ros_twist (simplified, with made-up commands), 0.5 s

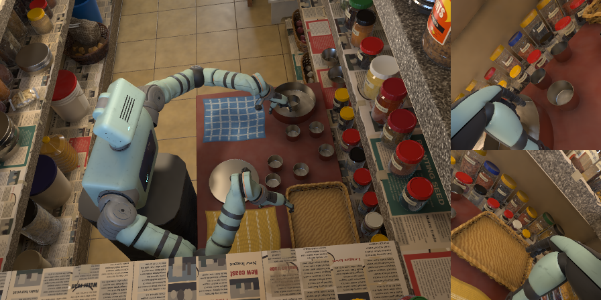R 549 -109 1042, 0 0 -100, 100 0 0, 81, tips 13 -10 103, 18 89 104, 3 90 105. L 545 391 908, 1 0 -100, -98 -18 -1, 50, tips 13 3 105, 13 -83 105, 5 -36 62. Base. Camera 573 -628 2270, -15 51 -85, 99 12 -11

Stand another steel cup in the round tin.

right_twist: {linear: {x: 0.005, y: -0.002, z: -0.003}, angular: {x: 0.00, y: 0.01, z: 0.00}}
right_gripper: {position: 0.081}
right_thumb: {thumb_x: 0.000, thumb_y: 0.000, thumb_z: 0.000}
right_index: {index_x: 0.000, index_y: 0.000, index_z: 0.000}
right_middle: {middle_x: 0.000, middle_y: 0.000, middle_z: 0.000}
left_twist: {linear: {x: 0.004, y: -0.002, z: -0.002}, angular: {x: 0.00, y: 0.00, z: 0.00}}
left_gripper: {position: 0.051}
left_thumb: {thumb_x: 0.000, thumb_y: 0.000, thumb_z: 0.000}
left_index: {index_x: 0.000, index_y: 0.000, index_z: 0.000}
left_middle: {middle_x: 0.000, middle_y: 0.000, middle_z: 0.000}
cmd_vel: {linear: {x: 0.036, y: 0.003}, angular: {z: -0.206}}
